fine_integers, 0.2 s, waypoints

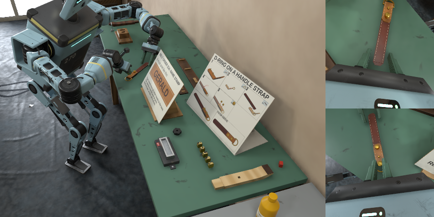R 418 79 53, 5 62 -79, 100 -8 0, 15. L 431 267 17, -5 -64 -76, -100 8 0, 48. Base. Camera 1265 -1156 967, -35 70 -63, 89 45 0
41800,7896,5252,-19209,-17733,-6685,1480,43117,26741,1732,17366,-18761,6380,4778,0,0,0

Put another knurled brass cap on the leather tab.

41807,7865,5306,-19209,-17731,-6685,0,43080,26733,1826,17318,-18793,6424,442,12,15,-5
